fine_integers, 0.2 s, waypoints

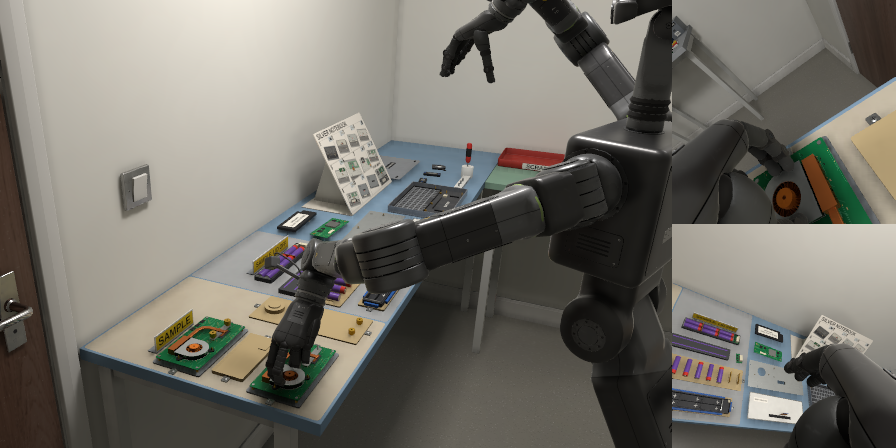R 367 4 552, 0 0 -100, 100 0 0, 96, tips 15 -12 123, 21 106 124, 4 106 125, -13 107 122, -28 104 102. L 367 522 37, 6 4 -100, 39 -92 -1, 42, tips 15 -19 124, 24 -74 124, 6 -79 125, -10 -43 56, -22 -42 51. Base. Camera -377 1147 725, 65 -66 -37, -70 -71 3
36687,402,55176,-22188,-22235,-26,9600,1493,-1203,12306,2112,10563,12425,394,10632,12533,-1255,10667,12163,-2815,10435,10223,36744,52215,3675,-30550,-6159,-995,4231,1464,-1893,12362,2367,-7392,12419,608,-7858,12452,-1002,-4284,5649,-2186,-4154,5144,0,0,0

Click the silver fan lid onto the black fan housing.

36951,716,55130,-22188,-22235,0,9600,1492,-1200,12307,2113,10562,12425,393,10631,12533,-1256,10666,12164,-2815,10434,10224,36623,52216,3511,-30702,-6133,-872,2739,1572,-2326,12300,2367,-7574,12483,604,-7412,12463,-1032,-4231,5615,-2169,-4151,5204,3,0,-2
